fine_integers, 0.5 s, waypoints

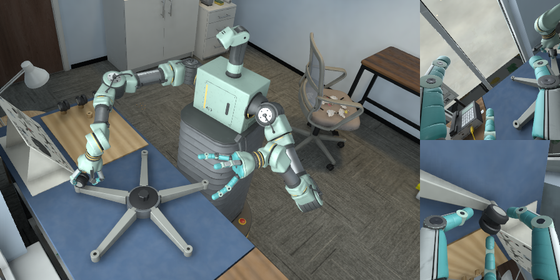R 642 -234 92, 15 -30 -94, 43 -84 34, 68, tips 0 -42 146, 36 21 147, -37 21 146. L 477 250 366, 88 -47 -8, -47 -88 -4, 142, tips 0 82 147, 71 -41 147, -71 -41 147. Base. Camera 1128 633 1172, -64 -40 -66, -62 78 12
64211,-23435,9236,27237,6639,1115,6799,0,-4167,14643,3628,2084,14681,-3685,2113,14631,47720,24952,36629,20323,-5492,18994,14210,0,8199,14658,7109,-4103,14653,-7105,-4102,14655,0,0,0

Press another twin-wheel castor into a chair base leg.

63955,-23018,12394,27237,6646,1100,6787,0,-4190,14645,3612,2088,14687,-3651,2106,14628,47729,24976,36616,20329,-5494,18990,14210,0,8202,14656,7110,-4105,14652,-7110,-4105,14652,1,4,3
